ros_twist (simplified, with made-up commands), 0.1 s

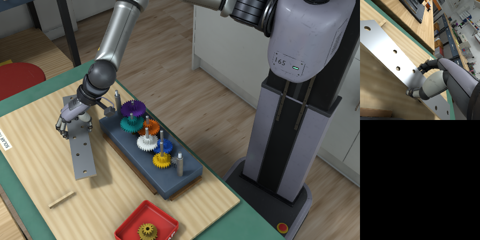R 547 -402 929, 0 0 -100, 81 -58 0, 48, tips 12 9 104, 20 70 105, 6 70 105, -8 34 50. Base. Camera 928 239 1730, -54 -40 -74, -60 80 1

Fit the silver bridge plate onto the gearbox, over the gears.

twist: {linear: {x: -0.095, y: 0.164, z: 0.155}, angular: {x: 0.00, y: 0.01, z: 0.40}}
gripper: {position: 0.034}
thumb: {thumb_x: 0.000, thumb_y: 0.000, thumb_z: 0.000}
index: {index_x: 0.000, index_y: 0.000, index_z: 0.000}
middle: {middle_x: 0.000, middle_y: 0.000, middle_z: 0.000}
ring: {ring_x: 0.000, ring_y: 0.000, ring_z: 0.000}
cmd_vel: {linear: {x: 0.000, y: 0.000}, angular: {z: 0.00}}
